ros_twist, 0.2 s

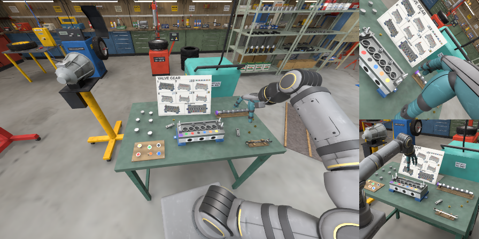R 329 -222 315, 0 0 -100, 100 0 0, 81, tips 13 -10 103, 20 89 104, 5 90 105. Base. Camera 18 136 653, 70 -17 -70, -24 -97 0

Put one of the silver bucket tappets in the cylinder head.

twist: {linear: {x: 0.000, y: 0.002, z: 0.000}, angular: {x: 0.00, y: 0.00, z: 0.00}}
gripper: {position: 0.081}
thumb: {thumb_x: 0.000, thumb_y: 0.000, thumb_z: 0.000}
index: {index_x: 0.000, index_y: 0.000, index_z: 0.000}
middle: {middle_x: 0.000, middle_y: 0.000, middle_z: 0.000}
cmd_vel: {linear: {x: 0.076, y: 0.250}, angular: {z: -0.12}}
